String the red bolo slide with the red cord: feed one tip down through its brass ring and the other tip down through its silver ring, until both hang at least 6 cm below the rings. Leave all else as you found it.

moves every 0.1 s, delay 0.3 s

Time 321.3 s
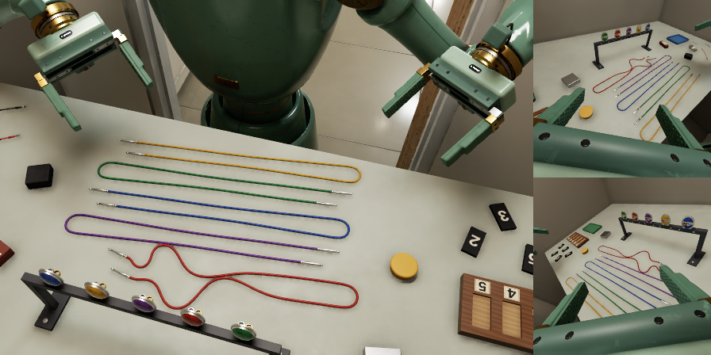C554 R445629376558545432421513441110e361638450 L552629363428548450449511585110e594661435

hold
L497499499
L492499496501500499460
L483499491502501498460
R500499501 L474499485503501498460
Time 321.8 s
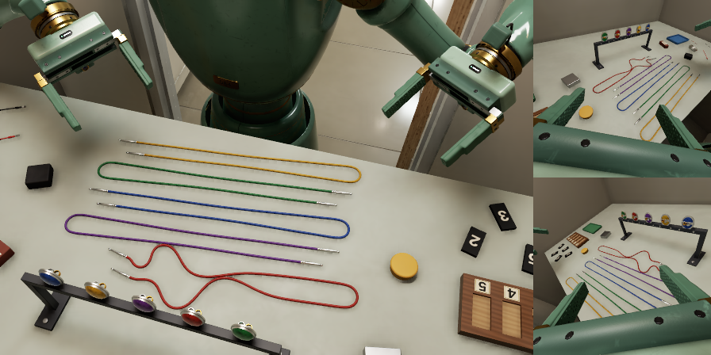C554 R445629376558545432421513441110e361638450 L552629363428548450449511585110e594661435

L465498480503502498460
L458497476504502497486
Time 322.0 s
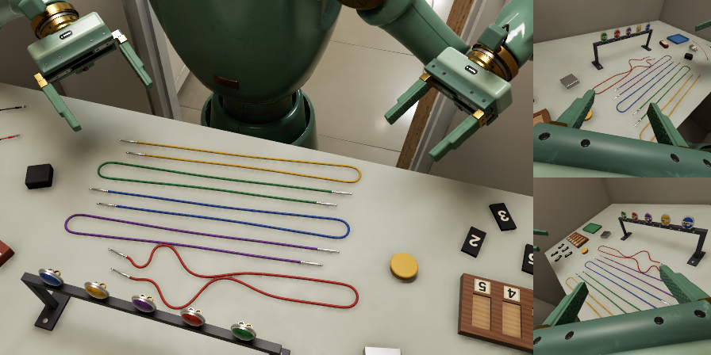C554 R445629376558545432421513441110e361638450 L550629362428549451449511585070e595660434

L454497474505502496500
L452497474505502497500
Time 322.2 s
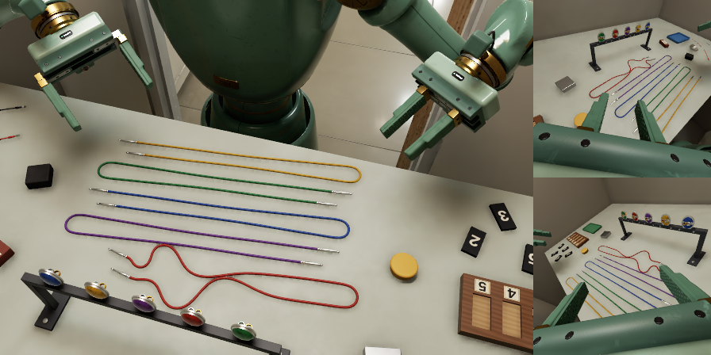C554 R445629376558545432421513441110e361638450 L543629358428551452450510586030e596659429

L453496474504502497500e502466449
L454496475504502497500e499462450
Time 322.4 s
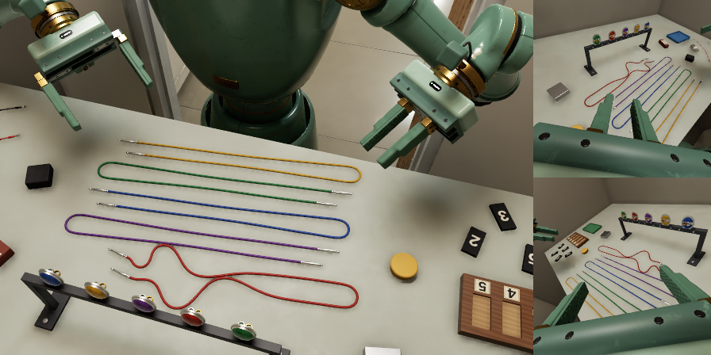C554 R445629376558545432421513441110e361638450 L532629351429556457452507587028e600651414

L456497477504502497500e495460453
L460497479503502498500e486470457
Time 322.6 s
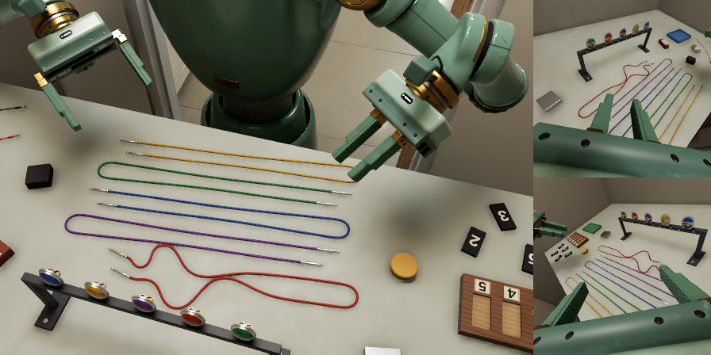C554 R445629376558545432421513441110e361638450 L524628347430558459453506588028e600648409

L463496479503502498500e475488459
L464497480503502498500e465499460
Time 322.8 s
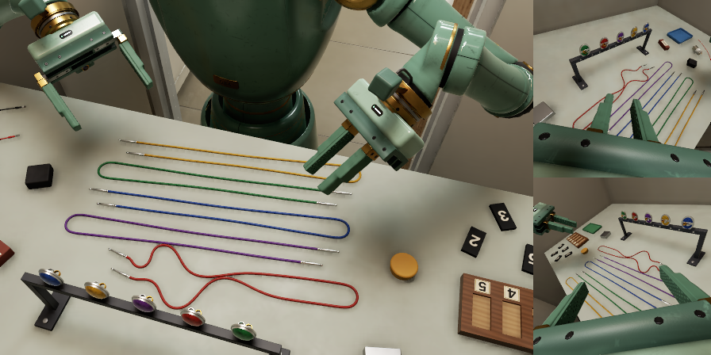C554 R445629376558545432421513441110e361638450 L515628341431562462454504589028e600639398

L466497482503502498500
L473497487502501498500
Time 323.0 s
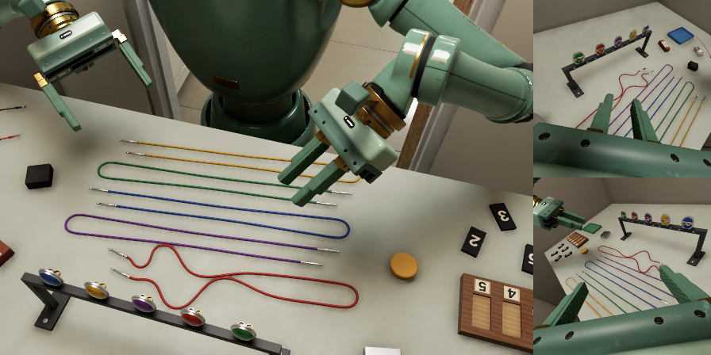C554 R445629376558545432421513441110e361638450 L507628336432564464455503589028e598632389

L482497491501501499500
L491498496
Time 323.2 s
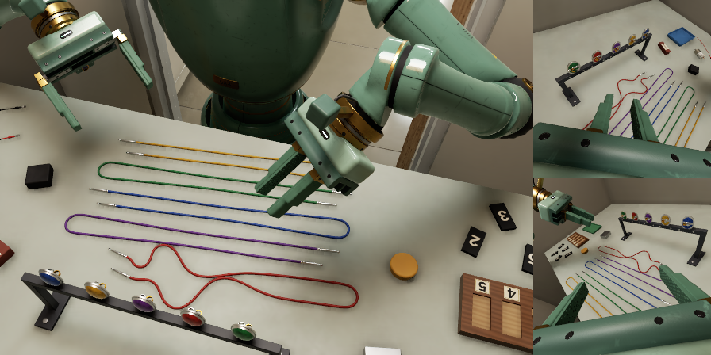C554 R445629376558545432421513441110e361638450 L500627332433567467457501590028e591631380

L497499499
hold
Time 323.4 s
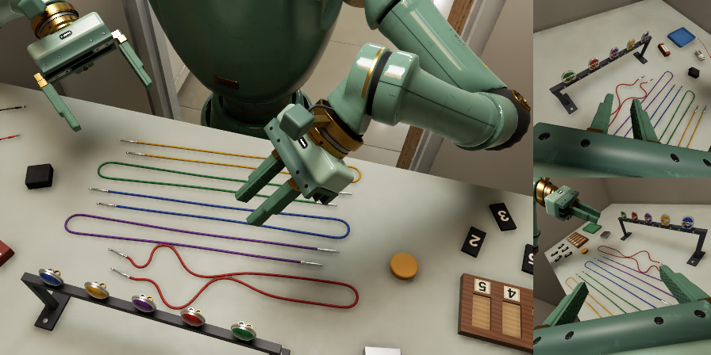C554 R445629376558545432421513441110e361638450 L495627329434568468457500590028e584631374

hold
hold
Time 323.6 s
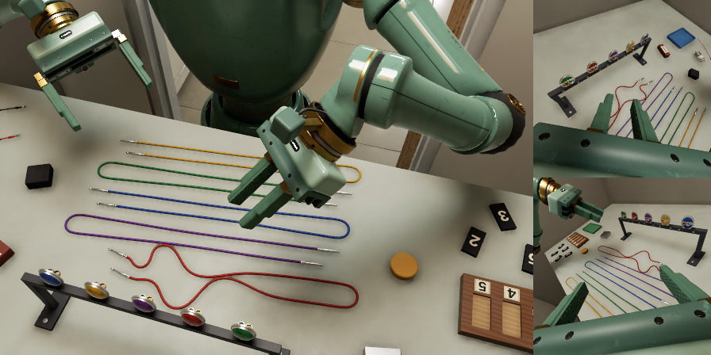C554 R445629376558545432421513441110e361638450 L493627328434568469458500591028e582631372

hold
L500499501
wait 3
L500499501e507490501
Le514478502
Le516472503
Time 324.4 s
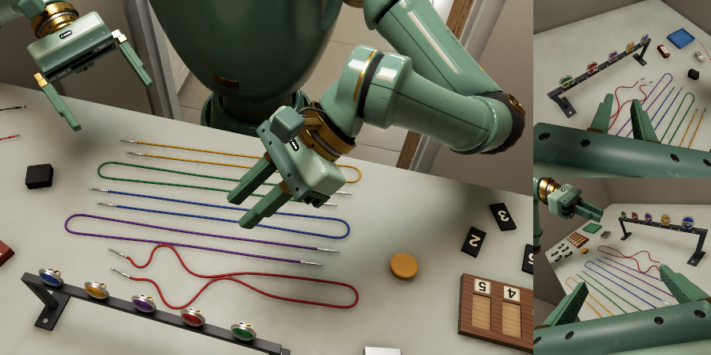C554 R445629376558545432421513441110e361638450 L493627329434568469458500591028e582631372

L501499501500500500500e514472504
Le512474504
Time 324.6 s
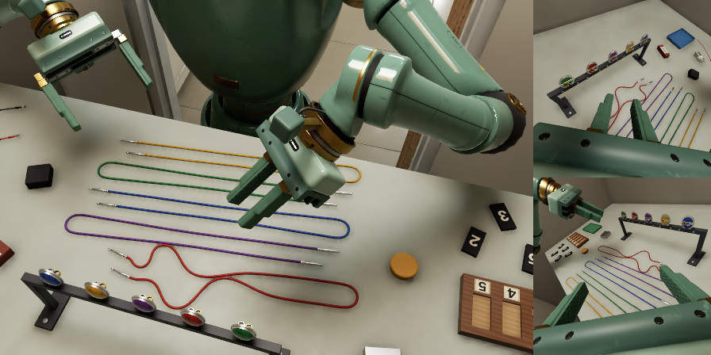C554 R445629376558545432421513441110e361638450 L493627329434568469458500591028e583630372

L500499501e510475504
Le507477503
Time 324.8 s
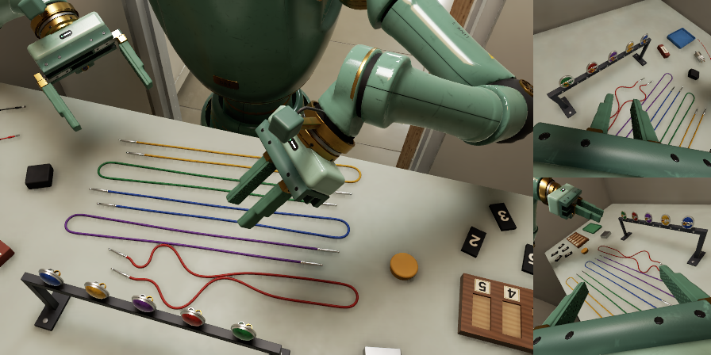C554 R445629376558545432421513441110e361639450 L493627329434568469457500590028e586624373

Le507477504
L501500501e506479504
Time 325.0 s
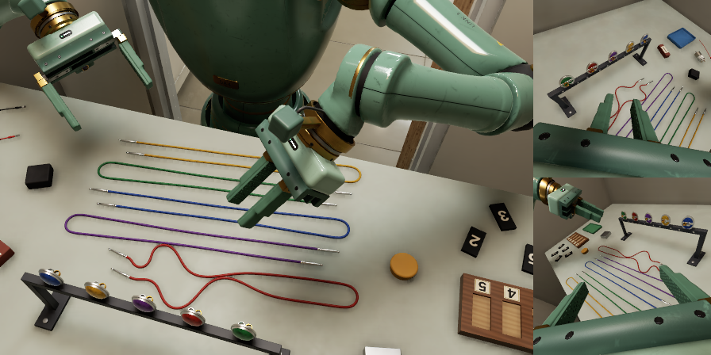C554 R445628376558545432421513440110e361638450 L493627329434568468457500590028e589618374

L501499501500500500500e504481503
Le502484502
